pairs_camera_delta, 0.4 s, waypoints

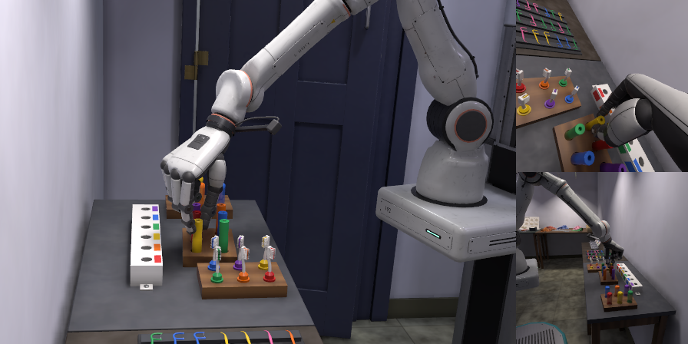R -125 104 1424, -6 96 28, -66 17 -73, 4, tips 21 47 177, 23 83 178, 9 63 90, -14 59 80, -31 59 73. Base. Camera 588, 6 -96 -28

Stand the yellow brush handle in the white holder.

position x=+0 y=-25 z=-8 rotation rx=+0.0 ry=+0.1 rz=+0.0 grip=-4 thumb thumb_x=+2 thumb_y=+15 thumb_z=-5 index index_x=+2 index_y=-15 index_z=-5 middle middle_x=+0 middle_y=+1 middle_z=-2 ring ring_x=+0 ring_y=+3 ring_z=-1 little little_x=+0 little_y=+0 little_z=+0 | base forward=+0 left=+0 turn_left=+0.0
